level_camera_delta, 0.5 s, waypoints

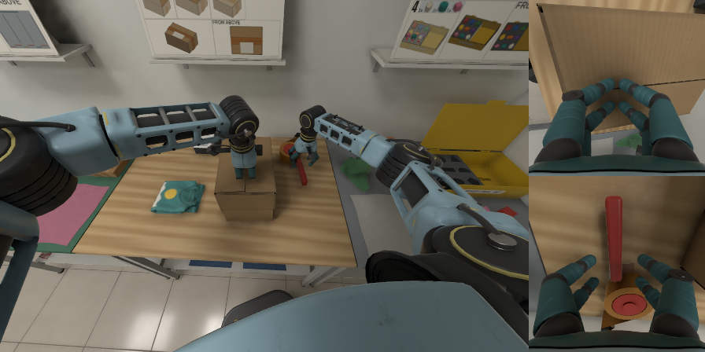R 161 565 528, 0 100 4, -100 0 -9, 54, tips 18 -35 131, 19 35 131, -19 35 131, -19 -35 131. L -55 425 359, -1 98 21, -4 -21 98, 4, tips 18 10 131, 19 -10 131, -19 -10 131, -19 10 131. Base. Head -20 52. Camera 639, 0 79 62, 100 0 0

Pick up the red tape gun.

R500515504500500500501t500500500i500500500m500501500r500500499 L500502500500500500504t500500500i500496501m500499501r500500500 B500500500
